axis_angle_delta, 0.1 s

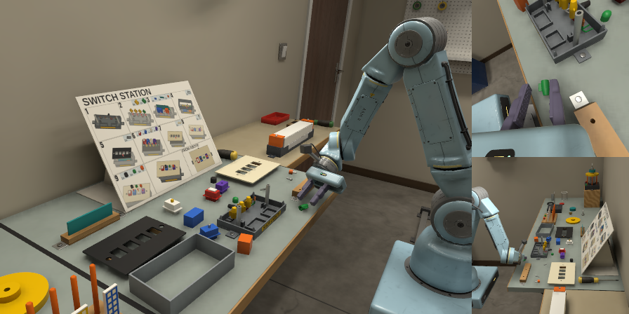R 408 95 31, 21 80 -56, 96 -29 -4, 31. Camera 125 903 437, 49 -80 -34, -84 -54 5

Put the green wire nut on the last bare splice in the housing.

position: 0.3 0.5 -1.3; rotation: 0.29 0.95 0.08 5.2; gripper: 3.1
